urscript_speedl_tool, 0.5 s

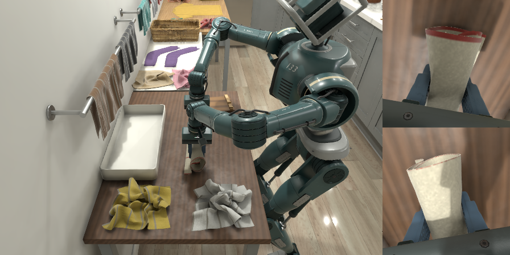R 14 771 1070, -1 100 0, 100 1 -1, 39. L 10 772 837, -1 100 -1, -100 -1 1, 38. Base. Camera 819, -1 61 80, 100 2 0

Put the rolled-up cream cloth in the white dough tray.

speedl(in_tool([0.004, -0.046, -0.122, 0.22, 0.00, 0.00]), a=5) # right
rq_move(179) # right
speedl(in_tool([-0.003, 0.047, -0.121, -0.21, 0.00, -0.01]), a=5) # left
rq_move(181) # left
set_base([0.000, 0.000, 0.000])
